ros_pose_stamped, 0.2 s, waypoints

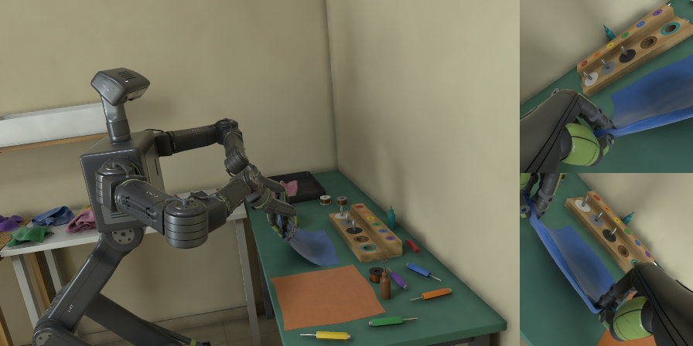R 471 -147 106, 0 3 -100, 94 35 1, 0, tips 13 45 122, 22 52 126, 4 58 124, -12 49 122, -27 51 109. L 474 41 105, 3 -4 -100, -99 -16 -3, 0, tips 14 -47 121, 22 -57 127, 5 -61 123, -13 -54 122, -28 -56 109. Base. Camera 379 -1339 663, 4 96 -29, 99 -8 -12
right_pose: {position: {x: 0.4710, y: -0.1466, z: 0.1061}, orientation: {x: -0.571, y: -0.820, z: -0.013, w: 0.006}}
right_gripper: {position: 0.0000}
right_thumb: {thumb_x: 0.0133, thumb_y: 0.0449, thumb_z: 0.1216}
right_index: {index_x: 0.0222, index_y: 0.0524, index_z: 0.1263}
right_middle: {middle_x: 0.0041, middle_y: 0.0579, middle_z: 0.1242}
right_ring: {ring_x: -0.0121, ring_y: 0.0487, ring_z: 0.1221}
right_little: {little_x: -0.0271, little_y: 0.0506, little_z: 0.1093}
left_pose: {position: {x: 0.4745, y: 0.0407, z: 0.1051}, orientation: {x: 0.761, y: -0.649, z: 0.025, w: 0.004}}
left_gripper: {position: 0.0000}
left_thumb: {thumb_x: 0.0143, thumb_y: -0.0473, thumb_z: 0.1213}
left_index: {index_x: 0.0221, index_y: -0.0573, index_z: 0.1268}
left_middle: {middle_x: 0.0047, middle_y: -0.0613, middle_z: 0.1234}
left_ring: {ring_x: -0.0127, ring_y: -0.0539, ring_z: 0.1219}
left_little: {little_x: -0.0276, little_y: -0.0559, little_z: 0.1095}
base: {forward: 0.0000, left: 0.0000, turn_left: 0.000}

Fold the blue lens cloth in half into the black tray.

right_pose: {position: {x: 0.4835, y: -0.1461, z: 0.1419}, orientation: {x: -0.575, y: -0.818, z: -0.015, w: 0.003}}
right_thumb: {thumb_x: 0.0202, thumb_y: 0.0769, thumb_z: 0.1024}
right_index: {index_x: 0.0183, index_y: 0.0256, index_z: 0.1123}
right_middle: {middle_x: 0.0046, middle_y: 0.0502, middle_z: 0.1207}
right_ring: {ring_x: -0.0120, ring_y: 0.0485, ring_z: 0.1220}
right_little: {little_x: -0.0270, little_y: 0.0506, little_z: 0.1093}
left_pose: {position: {x: 0.4871, y: 0.0410, z: 0.1397}, orientation: {x: 0.768, y: -0.640, z: 0.027, w: 0.002}}
left_thumb: {thumb_x: 0.0203, thumb_y: -0.0773, thumb_z: 0.1022}
left_index: {index_x: 0.0189, index_y: -0.0295, index_z: 0.1136}
left_middle: {middle_x: 0.0042, middle_y: -0.0556, middle_z: 0.1211}
left_ring: {ring_x: -0.0127, ring_y: -0.0542, ring_z: 0.1219}
base: {forward: 0.0002, left: 0.0000, turn_left: 0.000}
